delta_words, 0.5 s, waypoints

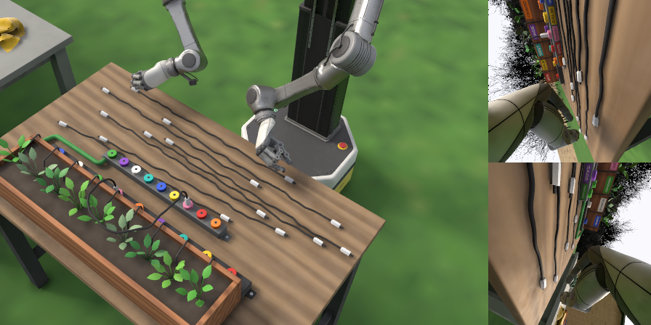R -359 1272 1444, -71 44 55, -60 3 -80, 9, tips 16 33 134, 17 68 135, 7 47 80, -11 43 72. L 152 1273 1057, 72 44 -53, 60 -3 80, 9, tips 16 -33 134, 17 -68 135, 7 -47 80, -11 -44 71. Base. Camera 1340, 1 77 64, 100 -2 0

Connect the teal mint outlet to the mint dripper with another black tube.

R down 1 near 2 tipaway 0 close 1t500499500i500500500m500499500r500500500 L down 2 near 3 tipaway 0 open 1t500500500i500500500m500500501r500500500 B501500500
